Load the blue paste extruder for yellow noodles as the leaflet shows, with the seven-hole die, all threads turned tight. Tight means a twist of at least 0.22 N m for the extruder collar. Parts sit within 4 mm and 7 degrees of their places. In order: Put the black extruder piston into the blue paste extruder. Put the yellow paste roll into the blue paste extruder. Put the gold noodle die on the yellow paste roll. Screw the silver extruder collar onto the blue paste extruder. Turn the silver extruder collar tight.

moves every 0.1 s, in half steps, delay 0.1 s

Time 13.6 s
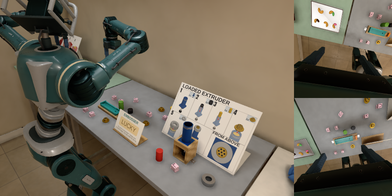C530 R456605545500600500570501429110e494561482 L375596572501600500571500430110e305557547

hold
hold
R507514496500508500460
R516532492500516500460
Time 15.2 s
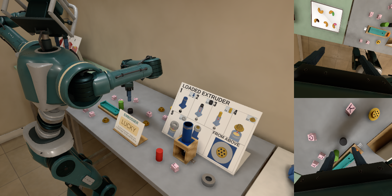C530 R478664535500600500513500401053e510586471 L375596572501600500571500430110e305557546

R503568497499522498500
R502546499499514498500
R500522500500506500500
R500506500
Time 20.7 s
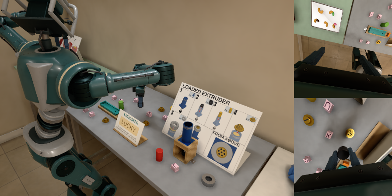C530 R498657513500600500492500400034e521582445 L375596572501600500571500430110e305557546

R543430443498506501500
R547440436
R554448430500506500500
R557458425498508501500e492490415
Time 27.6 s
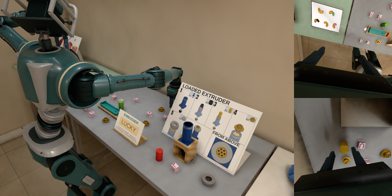C530 R547670529500600501446500416052e514597464 L375596572501600500571500430110e305557546

hold
R500500500500500500493
R499502498
R499506496
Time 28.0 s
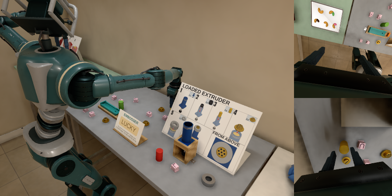C530 R547670529500600501446500416045e514597464 L375596572501600500571500430110e305557546

R499510496
R499512496
R499512496498500499500
R499512498
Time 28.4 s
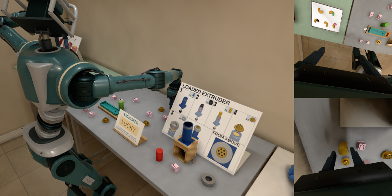C530 R546672529500600501446500416045e514598464 L375596572501600500571500430110e305557546

R500510500
R500510500
R500512500
R500512500
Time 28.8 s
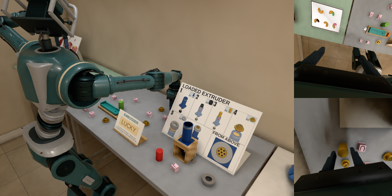C530 R546675528500600500446500416045e514599464 L375596572501600500571500430110e305557547

R500508500
R500504500
hold
R500500500500500500483
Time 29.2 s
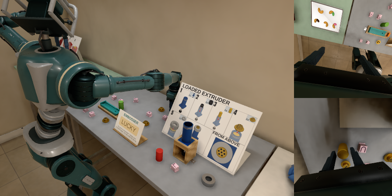C530 R546676528500600500446500416045e513600465 L375596572501600500571500430110e305557546

hold
hold
hold
hold
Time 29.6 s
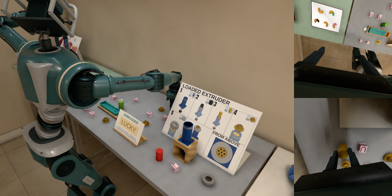C530 R546676528500600500446500416030e513600465 L375596572501600500571500430110e305557546

hold
R498484501e503482497
R498462501
R499434498
R499416496500498500500
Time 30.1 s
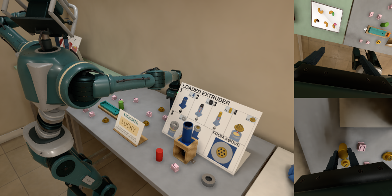C530 R546673529500600500446500416030e514597464 L375596572501600500571500430110e305557547

R497402490500496500500
R494396485500496500500
R490394478500496500500
R484396471498496501500
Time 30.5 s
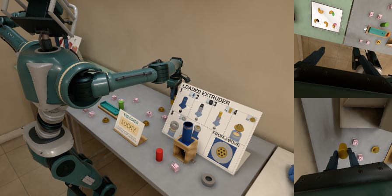C530 R545652527501600500448501414030e517585458 L375596572501600500571500430110e305557547

R479404458499496502500
R473412443501496502500
R466430426501496502500
R461448415498496501500e507468407
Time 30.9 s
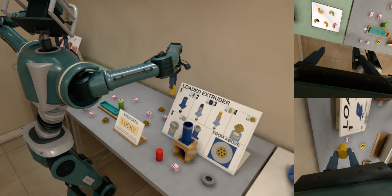C530 R541631517501600500451501413030e520574445 L375596572501600500571500430110e305557547

R457470406498496501500
R457488400499494502500
R470498394
R488500391499496502500
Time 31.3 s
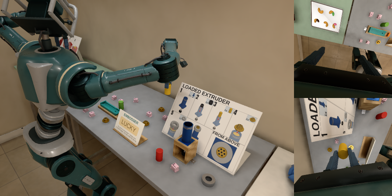C530 R532623497501600500455501411030e521570423 L375596572501600500571500430110e305557547

R504500391499496502500
R519502394501496502500
R534502394500496500500
R543500398498494501500
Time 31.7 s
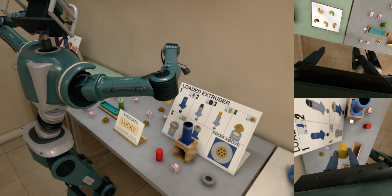C530 R532623474501600501457501410030e517576401 L375596572501600500571500430110e305557547

R549500402
R556500405498496501500
R556502413500496500500
R549506425500496500500
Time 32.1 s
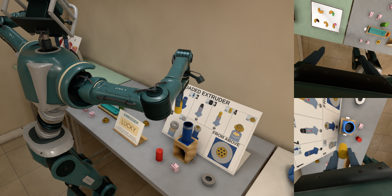C530 R543623452501600500460500408030e511583386 L375596572501600500571500430110e305557547

R536516447498496501500
R519522470
R507514488
hold
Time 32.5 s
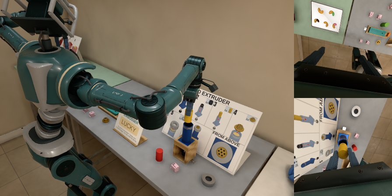C530 R551626440500600500463500407030e507586381 L375596572501600500571500430110e305557546

R500500500
hold
R501502502
R502508501
R504518501
